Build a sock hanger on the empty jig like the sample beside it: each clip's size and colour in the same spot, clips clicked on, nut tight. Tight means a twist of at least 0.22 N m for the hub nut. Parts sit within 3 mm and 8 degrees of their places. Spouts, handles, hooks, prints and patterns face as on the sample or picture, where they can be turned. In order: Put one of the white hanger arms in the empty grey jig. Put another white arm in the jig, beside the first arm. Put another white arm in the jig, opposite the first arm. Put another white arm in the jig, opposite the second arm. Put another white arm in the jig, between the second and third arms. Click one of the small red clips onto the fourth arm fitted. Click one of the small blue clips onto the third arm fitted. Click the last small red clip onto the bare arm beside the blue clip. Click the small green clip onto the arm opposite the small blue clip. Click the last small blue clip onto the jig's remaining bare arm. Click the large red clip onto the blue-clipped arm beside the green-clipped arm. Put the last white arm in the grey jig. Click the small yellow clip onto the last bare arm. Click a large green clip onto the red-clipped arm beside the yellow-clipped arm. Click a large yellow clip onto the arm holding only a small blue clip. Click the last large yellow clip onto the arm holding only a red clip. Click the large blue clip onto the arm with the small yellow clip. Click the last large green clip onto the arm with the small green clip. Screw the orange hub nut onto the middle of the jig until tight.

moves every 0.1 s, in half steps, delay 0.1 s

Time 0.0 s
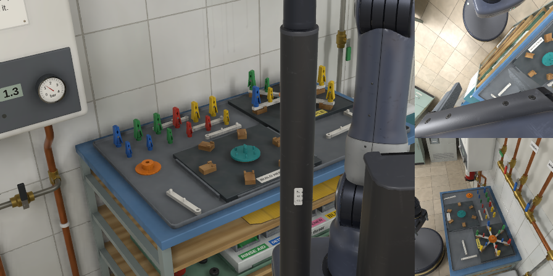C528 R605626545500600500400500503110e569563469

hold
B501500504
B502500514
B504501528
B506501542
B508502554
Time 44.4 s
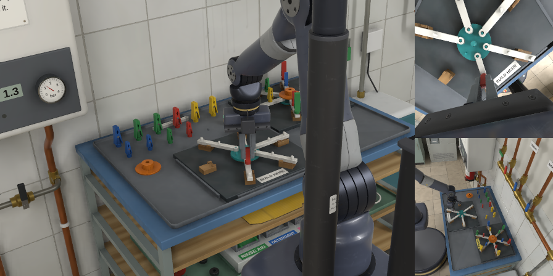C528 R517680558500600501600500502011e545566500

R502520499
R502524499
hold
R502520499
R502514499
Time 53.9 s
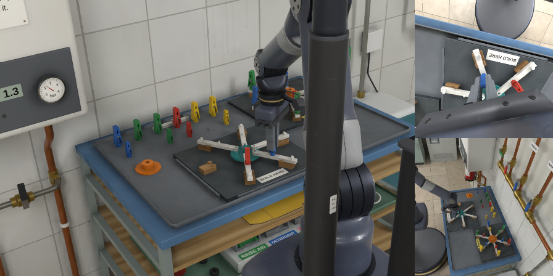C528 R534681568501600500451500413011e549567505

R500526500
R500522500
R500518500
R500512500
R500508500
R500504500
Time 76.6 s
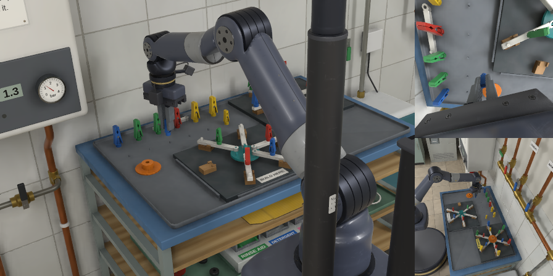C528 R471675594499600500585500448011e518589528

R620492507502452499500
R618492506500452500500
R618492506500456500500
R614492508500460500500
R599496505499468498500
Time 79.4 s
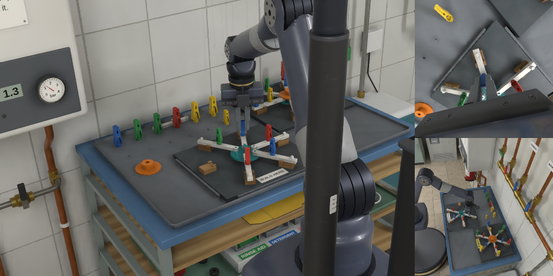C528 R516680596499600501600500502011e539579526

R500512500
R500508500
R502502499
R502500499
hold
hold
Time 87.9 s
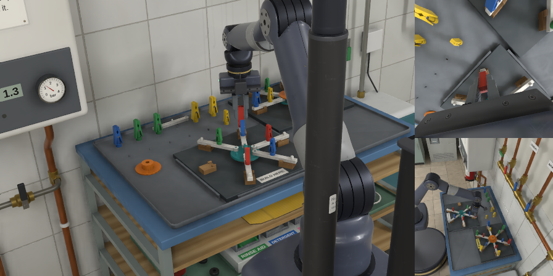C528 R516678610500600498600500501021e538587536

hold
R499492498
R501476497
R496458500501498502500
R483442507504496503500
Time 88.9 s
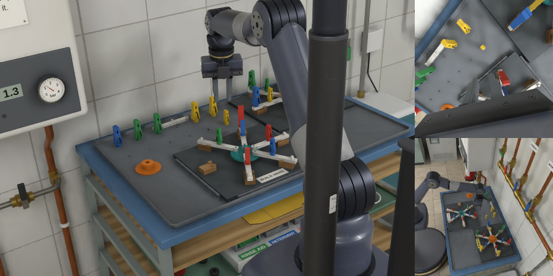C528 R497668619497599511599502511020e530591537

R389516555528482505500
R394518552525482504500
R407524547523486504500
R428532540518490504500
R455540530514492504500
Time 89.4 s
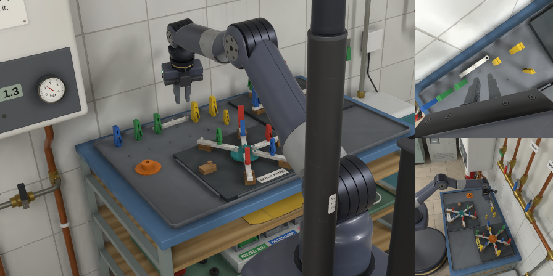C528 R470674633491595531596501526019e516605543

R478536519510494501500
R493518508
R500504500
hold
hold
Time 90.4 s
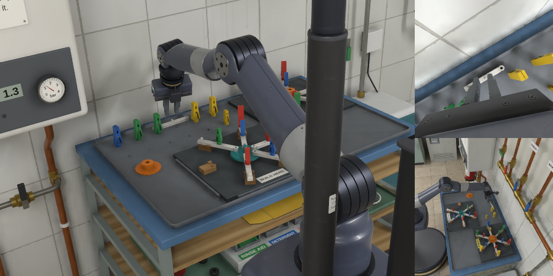C528 R464687638489593536595500530019e513613547

R499520503
R500508500
hold
hold
R502498499500500500481
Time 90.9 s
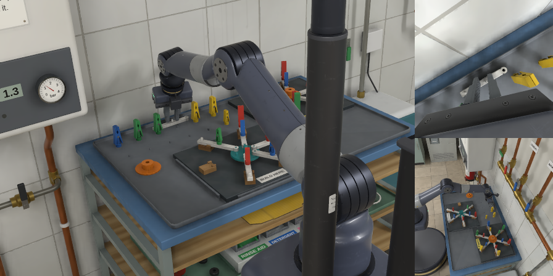C528 R464691639489593536595500530019e513615547

hold
hold
hold
hold
hold
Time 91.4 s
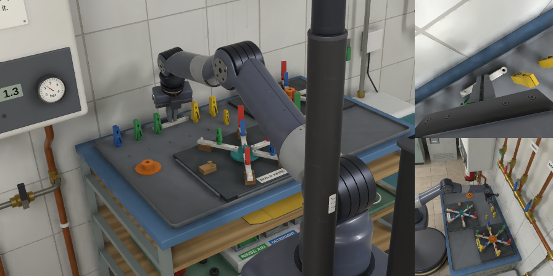C528 R464691639489593536595500530004e513615547

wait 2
R502480499
R502456499
R502428499
R504412495
R514402476
R527406451
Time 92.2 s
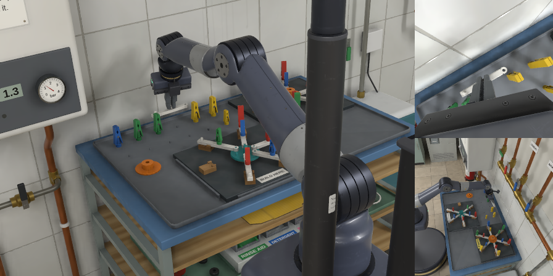C528 R465675638489593536595500530004e515607544

R541434420500502500500
R550470401
R556492391
R559504387
R558510386
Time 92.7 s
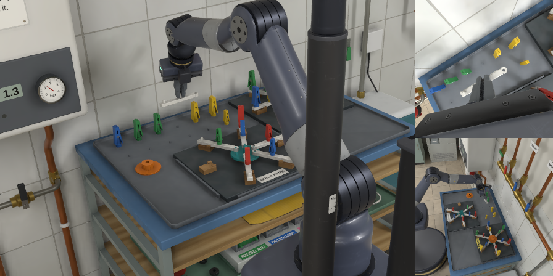C528 R476663615489592537596500529004e527580522

R557510388
R557508388497502499500
R559510387
R558516390
R555526397
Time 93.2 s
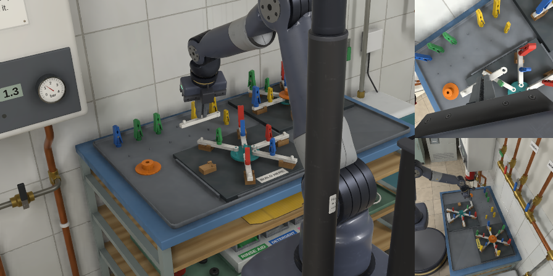C528 R491666584489592536596500528004e540567500

R542544419
R529558445
R514556472
R505546488
R501524497500502500500
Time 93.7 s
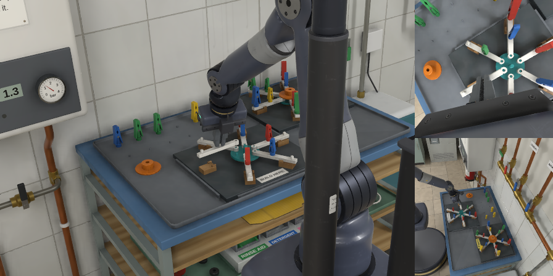C528 R499678568489593536596500528004e541566497

R502508499
hold
hold
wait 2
R501498502
hold
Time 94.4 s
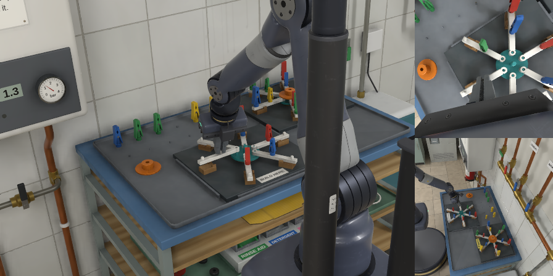C528 R499680568490593536596500527004e541567498

R501500502
hold
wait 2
R502500499
R502504499
R502508499
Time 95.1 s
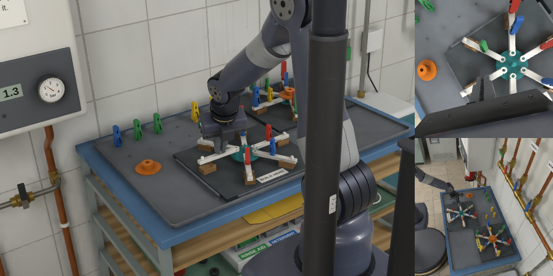C528 R499681568490593536596500527004e540567498

R502510499
R500510500
R500510500
R502510499
R502508499
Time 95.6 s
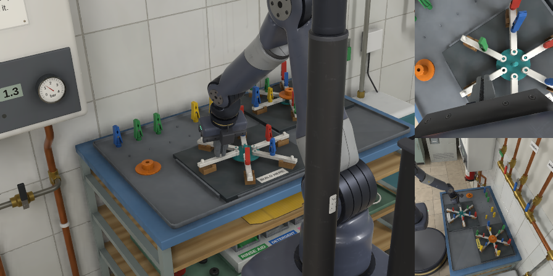C528 R499683568489593536596500527005e539567500

R500498500500500500500
hold
hold
R502500499
hold
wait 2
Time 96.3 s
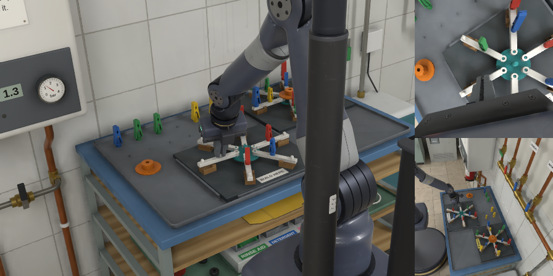C528 R499683568489593536596500527004e539567500

R502500499500498500500
R502502499500496500500
R502502499500496500500
R500502500
R500502500
R500502500500502500500
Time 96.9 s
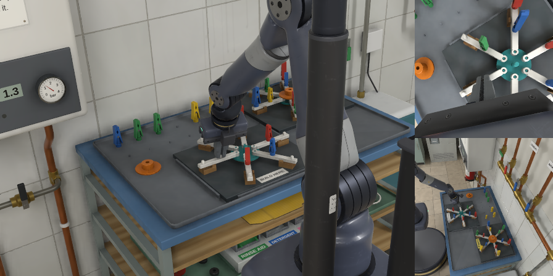C528 R499684568489593536596500529004e539567500

hold
hold
R502500499501500502511
hold
R503500501500500500500
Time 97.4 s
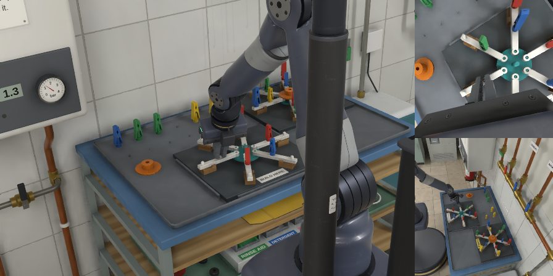C528 R499684568489592537596500529016e539568500

hold
R500498500
R502484499
R502466499498504501500
R501444511495514503500
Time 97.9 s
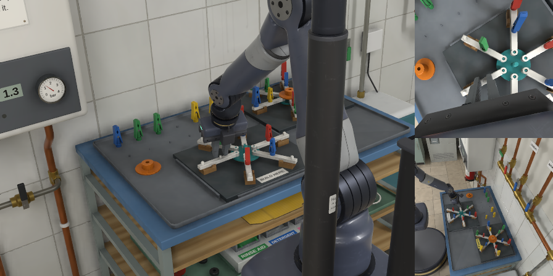C528 R499681568489593536596500528015e541567498

R504428528490524508504
R507438558485536510500
R510456588481548511509
R511480611476558511500
R511498615476562511500
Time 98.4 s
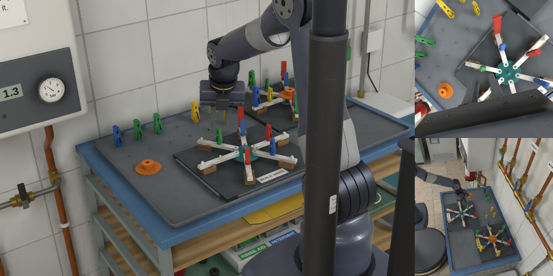C528 R501667587492596525599511489025e540569506

R512506617477564508500
R513508614481564506500
R511506615481564503500
R510506613482562501500
R510512604486554499500
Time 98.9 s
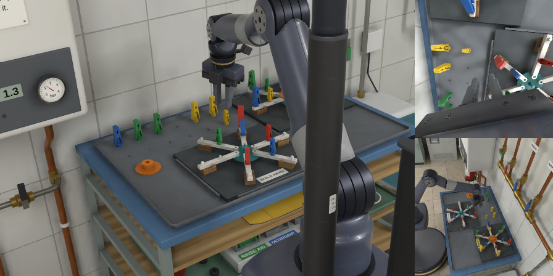C528 R504669618498600507573507432025e534589537

R510518593488544500500
R506528565493532499500
R505540534496522497500
R501528513499512498500
hold
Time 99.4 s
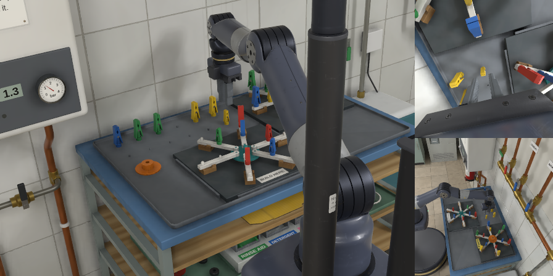C528 R506678633500600500552500414025e531610553

hold
R501498497501500502500
hold
hold
hold
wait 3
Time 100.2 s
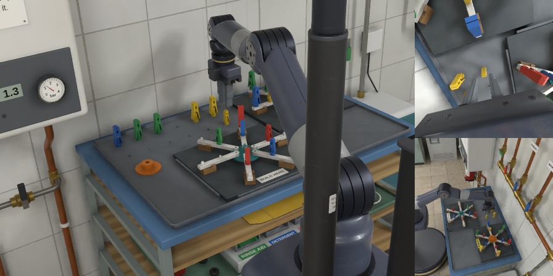C528 R506678633500600500551500414025e532609553

R501498497
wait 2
R499516498
R501534497
R502544499
R502542499
R502532499
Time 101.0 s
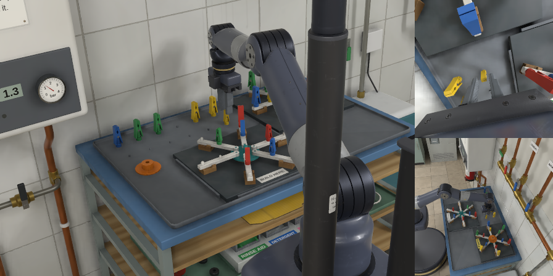C528 R506687633500600500551500414025e531611554

R501518497500500500475
R501508497
R501504497
hold
R502500499
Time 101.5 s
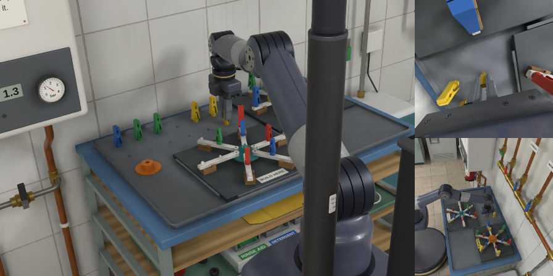C528 R506689633500600500552500414011e531612554

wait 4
R502480499
R501456493
R498434471
R495424446
R493434413
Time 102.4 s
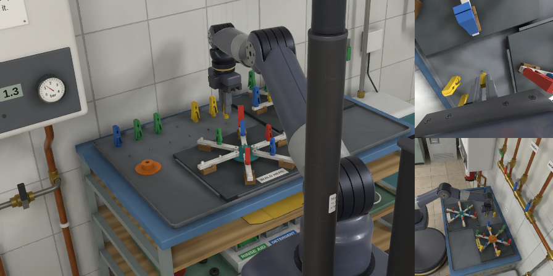C528 R506680629500600500551500414011e532602548

R492450386
R490460375
R491462372
R491464372
R491466372
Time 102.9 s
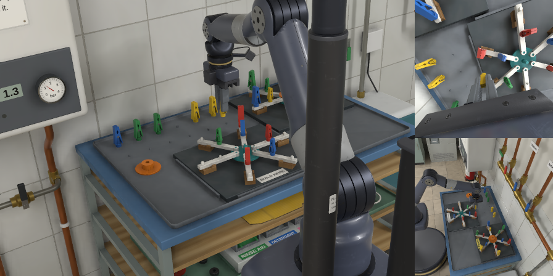C528 R503667598500600501552501414011e535578522

R491478372
R490496380
R493530408
R497558440
R499564473
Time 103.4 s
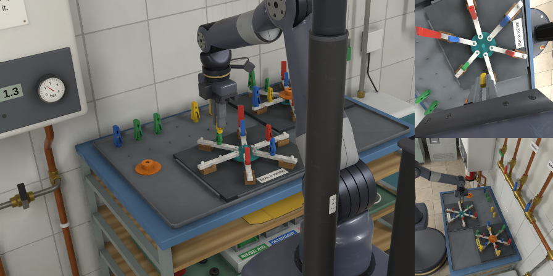C528 R500668569500600501552501414011e539569505

R500550491
R501528497
hold
hold
hold
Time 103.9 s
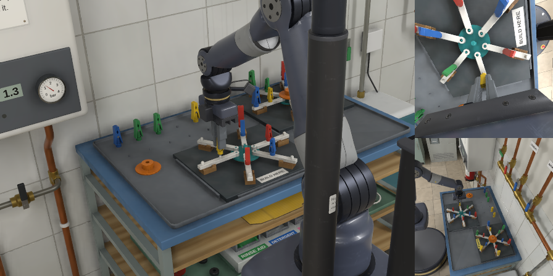C528 R500677567500600500552500414011e537570507

hold
R501500502
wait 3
R502502499
R502506499
R500508500
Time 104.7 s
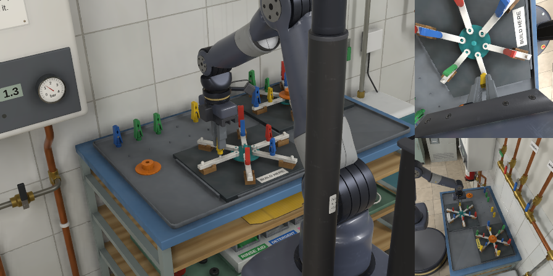C528 R500677567500600500552500414011e537570508

R500510500
R502510499
R502510499
R502510499
R502510499
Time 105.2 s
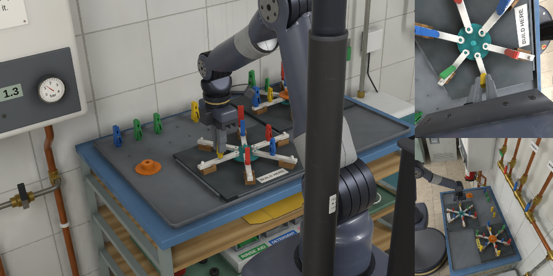C528 R500680567500600500552500414011e536571509

R502512499
R502516499
R502520499
R502524499
hold
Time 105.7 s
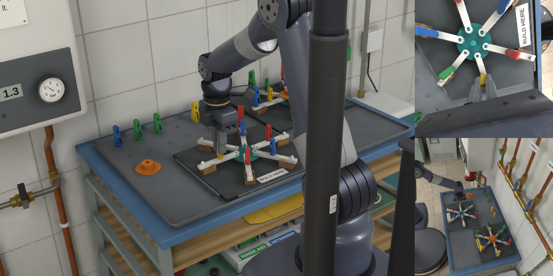C528 R500680567500600500552501414011e536571509

R502518499
R502514499
R502508499
R502504499
R502502499
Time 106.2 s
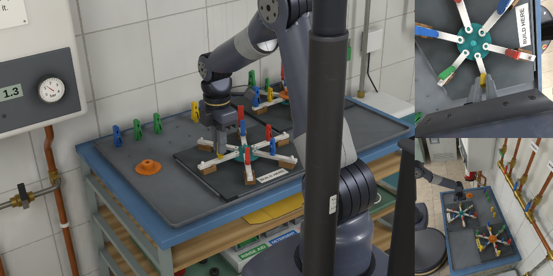C528 R500680567500600500552500414011e536571509

hold
hold
R502502499500500500512
hold
hold
hold
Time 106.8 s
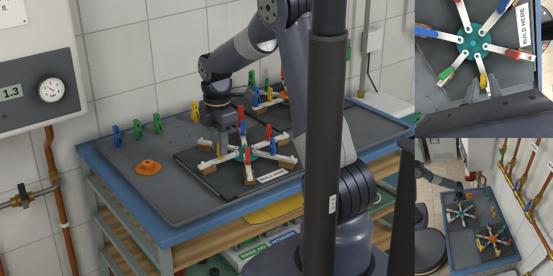C528 R500681567500600500552500414023e536571509

R502486499
R502468499
R491452512
R474446535
R452460561504500503509
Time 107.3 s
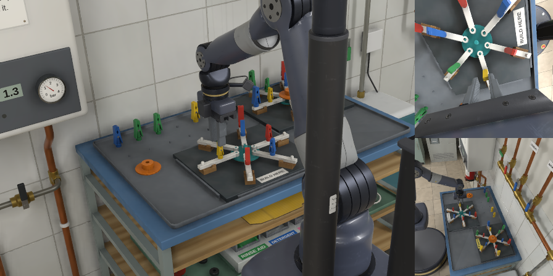C528 R497671570500600500552501414023e536571508

R431488586506500503500
R420504599506500503518
R418510605507500505500
R418510605507500505500
R419510602507500505500
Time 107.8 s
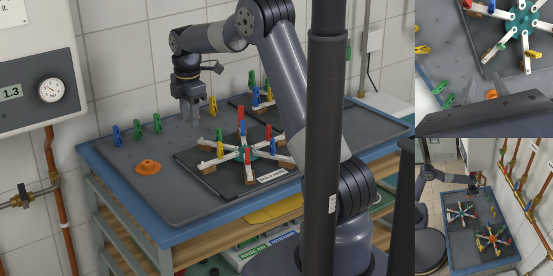C528 R476671596497600506551507414041e523585526

R418508600509500504500
R426508594507500505500
R438506578507500505500
R453504563
R468502541
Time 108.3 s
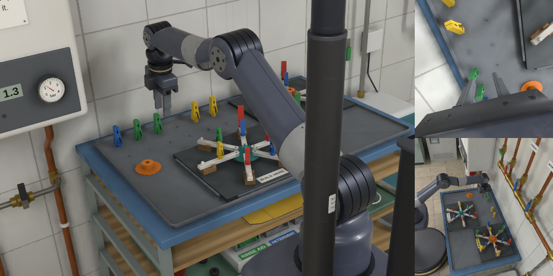C528 R458673619494599511551513415041e510611543

hold
R499498503
hold
hold
R502518503501500502500
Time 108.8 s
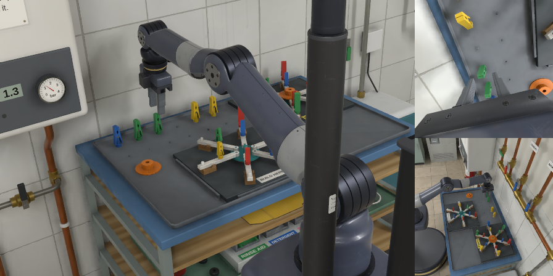C528 R456674621493599512551513415041e508616545

R500538504
R498550505
R498548505
R499538503
R501522502501502502460
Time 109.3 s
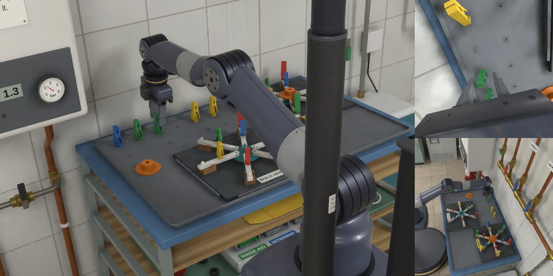C528 R455685623493599512551514415041e507620546

R500510500
R500504500
hold
R502498499
hold
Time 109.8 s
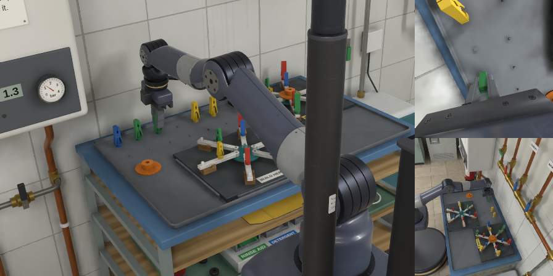C528 R455687623492599512550514415015e507621547

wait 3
R505480497500498500500
R509460491502496499500
R519442476501492497500
R531434460498486497500
R550444438498478497500
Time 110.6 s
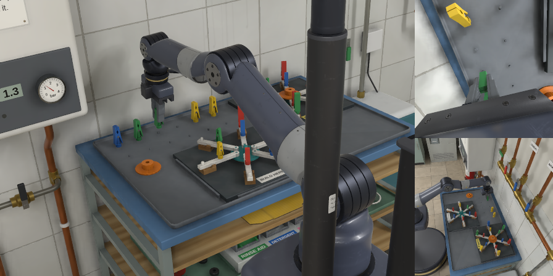C528 R457678620493599512555514417015e510609542

R566462420498474497500
R572468407497472495500
R576476406496468493500
R577480405496466493500
R578478402496464493500
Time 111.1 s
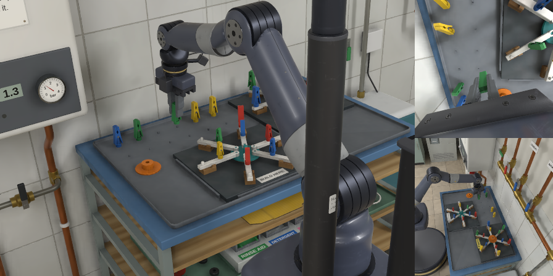C528 R475669598494599509575510435015e525582523

R576478403497464495500
R576478403497462495500
R577478405494462494500
R577478405494464494500
R577480405495466496500
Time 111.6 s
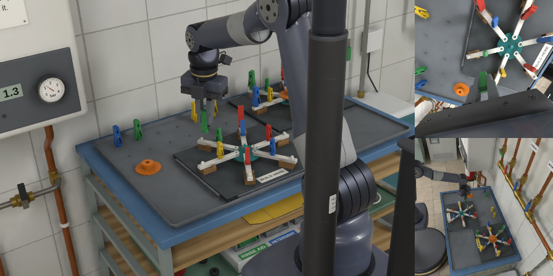C528 R495663572497600505593505464015e540568501

R574482406495466496500
R574496406495468496500
R571516413495470496500
R552542437496476497500
R528562464496482497500
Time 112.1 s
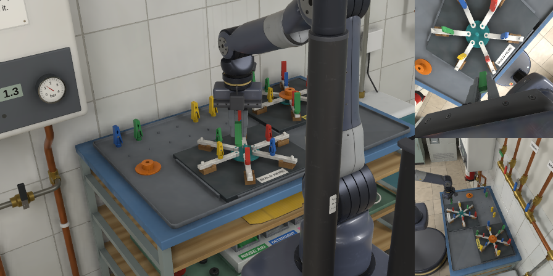C528 R515663547499600502600501493015e553563482

R514560483496488497500
R504548495499492498500
R502526499
hold
hold
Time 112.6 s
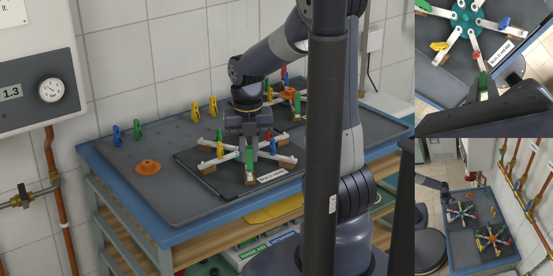C528 R517675544500600500600500501015e550564486

hold
R501500502
R501504502498500501500
R501508502
R501510502497500499500
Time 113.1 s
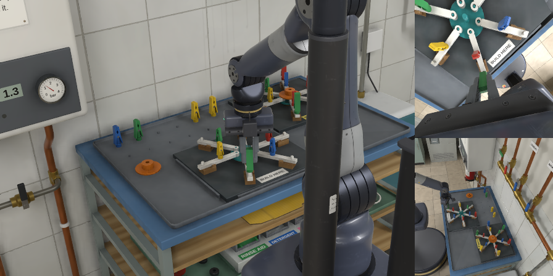C528 R517676544500600499600500501015e550564487

R500510500
R500510500
R502510499
R502510499
R502512499
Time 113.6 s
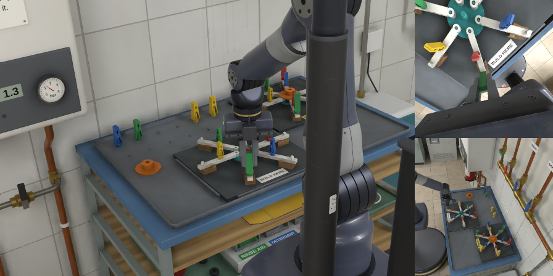C528 R517678544500600498600500501015e549564490

R502516499
R502518499
R502522499
R502526499
R502522499
R499500503500500500500
R501500502
